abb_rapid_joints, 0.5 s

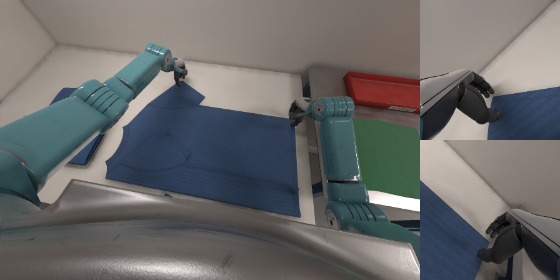R joints 25 13 -9 90 10 -70 10, 558 -249 35, 0 0 -100, 100 0 0, 38, tips 15 20 124, 21 73 125, 4 73 125. L joints 60 14 -40 37 31 -45 13, 689 250 34, 1 0 -100, -100 1 -1, 38, tips 15 -20 124, 21 -73 125, 4 -74 125. Torso joints 329. Base. Camera 123 11 584, 45 8 -89, 18 -98 0
T_ROB_R: MoveAbsJ [25.1,12.7,-9.3,89.9,9.5,-70.1,9.5], vmax, fine, tool0;
T_ROB_R: g_MoveTo 37.9;
T_ROB_R: Set_thumb [15.3,20.5,124.0];
T_ROB_R: Set_index [21.1,73.2,125.2];
T_ROB_R: Set_middle [4.3,73.5,125.3];
T_ROB_L: MoveAbsJ [59.9,14.3,-39.6,36.9,31.1,-44.9,13.5], vmax, fine, tool0;
T_ROB_L: g_MoveTo 38.4;
T_ROB_L: Set_thumb [14.9,-20.2,123.9];
T_ROB_L: Set_index [21.0,-73.2,125.3];
T_ROB_L: Set_middle [4.3,-74.0,125.2];
Set_torso [328.7];
Set_base [0.0,0.0,0.0];

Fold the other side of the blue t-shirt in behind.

T_ROB_R: MoveAbsJ [24.7,12.5,-9.5,88.1,9.3,-67.9,9.4], vmax, fine, tool0;
T_ROB_R: g_MoveTo 38.2;
T_ROB_R: Set_thumb [15.4,20.5,123.8];
T_ROB_R: Set_index [21.0,73.1,125.1];
T_ROB_R: Set_middle [4.3,73.4,125.3];
T_ROB_L: MoveAbsJ [60.8,12.7,-39.4,32.2,31.5,-43.0,12.3], vmax, fine, tool0;
T_ROB_L: g_MoveTo 38.9;
T_ROB_L: Set_thumb [14.7,-19.9,124.0];
T_ROB_L: Set_index [21.2,-73.0,125.2];
T_ROB_L: Set_middle [4.4,-73.9,125.2];
